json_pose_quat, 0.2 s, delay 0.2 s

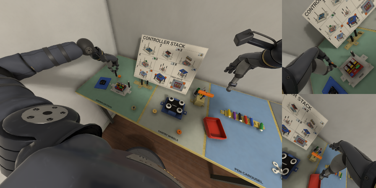R 524 -158 1093, 0 0 -100, 100 0 0, 96, tips 15 -12 123, 21 106 124, 4 106 125, -13 107 122, -28 104 102. L 489 421 944, 1 -1 -100, -97 26 -1, 0, tips 15 -36 125, 16 -58 126, 7 -44 65, -10 -42 58, -22 -41 52. Head 27 53. Camera 116 34 1360, 53 27 -80, 45 -89 0
{"right": {"position": [0.524, -0.158, 1.093], "rotation": [0.000, -0.707, -0.707, 0.000], "gripper": 0.096, "thumb": [0.015, -0.012, 0.123], "index": [0.021, 0.106, 0.124], "middle": [0.004, 0.106, 0.125], "ring": [-0.013, 0.107, 0.122], "little": [-0.028, 0.104, 0.102]}, "left": {"position": [0.489, 0.421, 0.944], "rotation": [0.000, -0.609, 0.793, -0.006], "gripper": 0.000, "thumb": [0.015, -0.036, 0.125], "index": [0.016, -0.058, 0.126], "middle": [0.007, -0.044, 0.065], "ring": [-0.010, -0.042, 0.058], "little": [-0.022, -0.041, 0.052]}, "head": [0.471, 0.931]}

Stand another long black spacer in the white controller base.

{"left": {"position": [0.488, 0.421, 0.932], "rotation": [-0.001, -0.609, 0.793, -0.009], "thumb": [0.017, -0.044, 0.123], "index": [0.017, -0.051, 0.123], "middle": [0.007, -0.045, 0.065], "ring": [-0.010, -0.043, 0.057], "little": [-0.021, -0.040, 0.053]}}
